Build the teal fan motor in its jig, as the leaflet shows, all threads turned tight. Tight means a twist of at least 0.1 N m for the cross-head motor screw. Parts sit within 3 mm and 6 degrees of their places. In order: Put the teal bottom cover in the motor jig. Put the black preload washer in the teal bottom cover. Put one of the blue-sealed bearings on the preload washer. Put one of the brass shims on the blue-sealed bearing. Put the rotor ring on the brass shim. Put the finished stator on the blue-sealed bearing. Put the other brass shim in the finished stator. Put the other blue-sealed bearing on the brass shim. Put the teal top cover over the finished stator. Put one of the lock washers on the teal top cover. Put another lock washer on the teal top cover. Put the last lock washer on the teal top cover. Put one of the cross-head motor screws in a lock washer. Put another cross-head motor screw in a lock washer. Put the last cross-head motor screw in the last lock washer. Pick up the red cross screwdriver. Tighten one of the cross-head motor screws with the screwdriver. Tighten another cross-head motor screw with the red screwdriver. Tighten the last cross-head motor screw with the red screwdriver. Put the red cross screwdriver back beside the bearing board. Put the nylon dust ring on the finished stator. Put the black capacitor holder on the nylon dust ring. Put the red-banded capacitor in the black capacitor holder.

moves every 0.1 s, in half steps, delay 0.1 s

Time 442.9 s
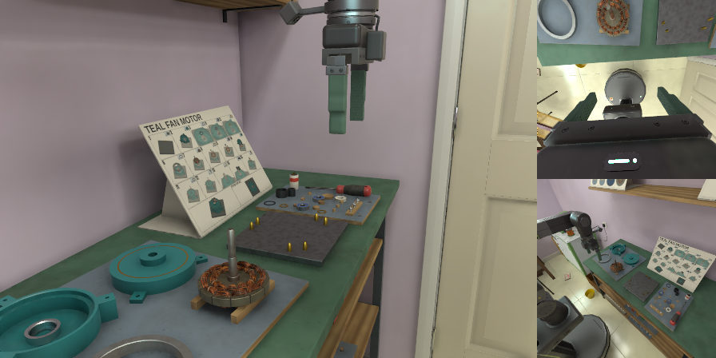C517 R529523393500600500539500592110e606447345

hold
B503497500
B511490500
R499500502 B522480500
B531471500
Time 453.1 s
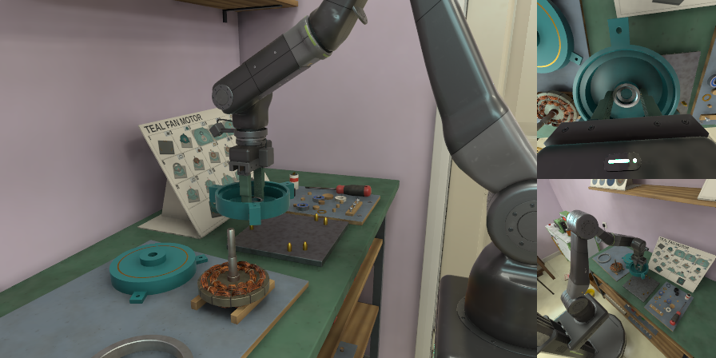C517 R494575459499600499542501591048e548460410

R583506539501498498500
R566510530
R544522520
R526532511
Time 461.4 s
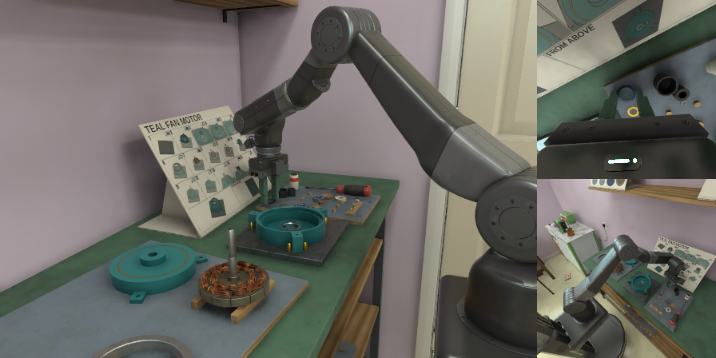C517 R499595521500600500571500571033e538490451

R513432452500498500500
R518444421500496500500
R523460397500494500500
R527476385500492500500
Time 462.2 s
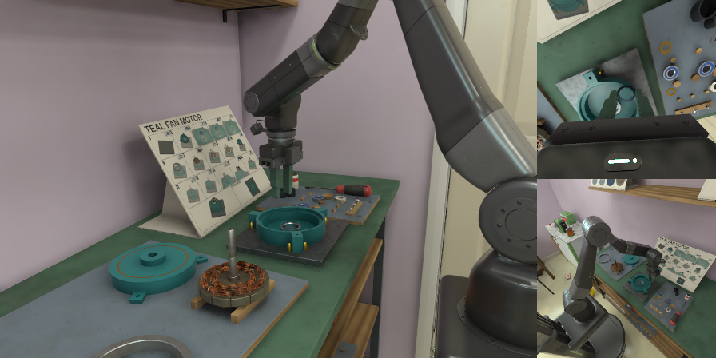C517 R507580487499600501566500575033e550465426

R518512423500496500500
R513522448
R506532471498498501500
R502536487
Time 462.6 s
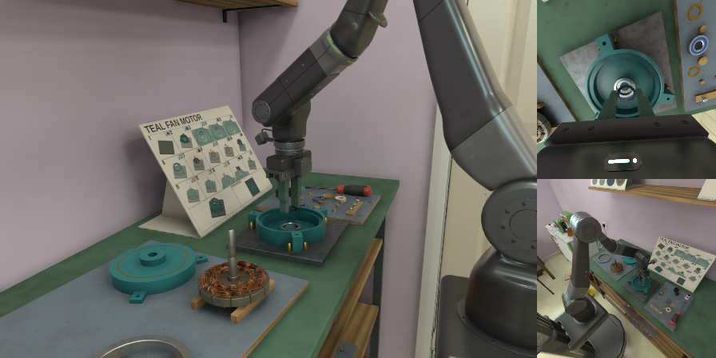C517 R511584469500600501563500577033e553460417

R503528495
R502516499
R502506499
R502502499
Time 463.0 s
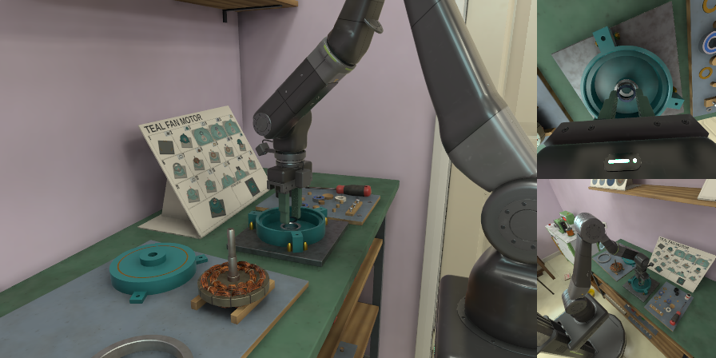C517 R511589468499600500563500578033e550462419

hold
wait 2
R501508498
R503516497
R503516497
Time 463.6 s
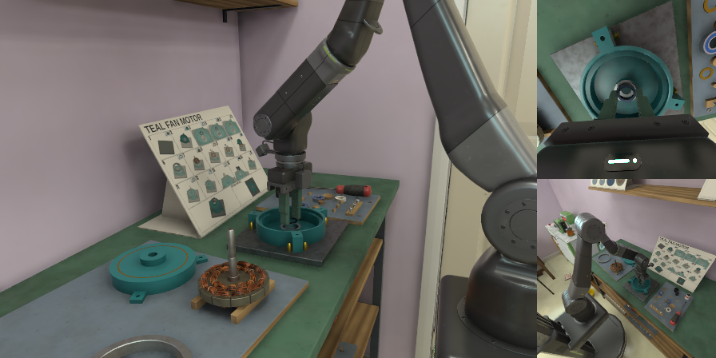C517 R512590468499600500563500578033e550462419

R501510498
R501504498
hold
hold
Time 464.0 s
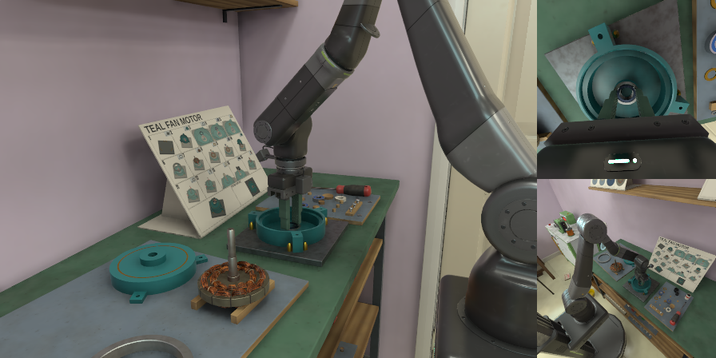C517 R512593468499600500563500578033e549463420

hold
R502502499500500500510
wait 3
R502502499500500500500
hold
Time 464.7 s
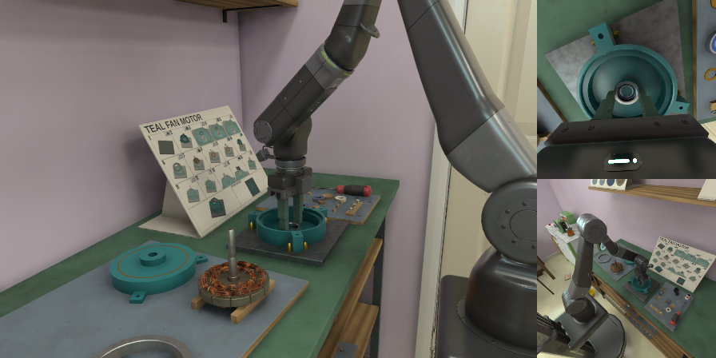C517 R512593468500600500563500578042e549463420

hold
R501494498
R502486499
R502466501
R504448507500500500503
